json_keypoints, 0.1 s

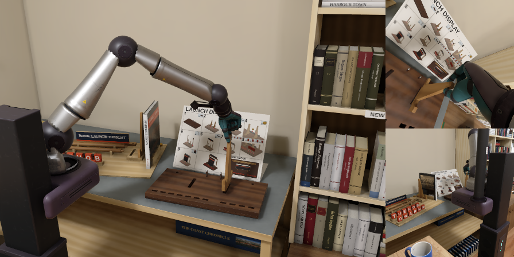R 521 -445 244, 1 -17 -98, 100 4 0, 7, tips 15 31 124, 15 60 125, 7 45 63, -10 43 56, -21 39 53. Base. Camera -788 -826 802, 86 35 -36, 38 -93 -1
{"arm": {"points": [519.6, -423.9, 362.3, 507.6, -445.3, 244.1, 534.2, -444.1, 244.2], "thumb": [14.7, 31.1, 124.0], "index": [15.5, 60.3, 125.4], "middle": [6.6, 45.0, 62.6], "ring": [-9.9, 43.4, 56.3], "little": [-21.0, 39.3, 53.0]}, "base": [0.0, 0.0, 0.000]}

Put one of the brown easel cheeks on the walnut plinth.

{"arm": {"points": [523.6, -422.8, 358.7, 513.2, -443.9, 240.6, 533.2, -443.2, 240.4], "thumb": [16.6, 49.9, 117.4], "index": [18.6, 40.9, 117.6], "middle": [6.5, 44.4, 63.3], "ring": [-10.1, 43.1, 55.8], "little": [-20.6, 40.0, 52.7]}, "base": [0.0, -0.1, 0.000]}
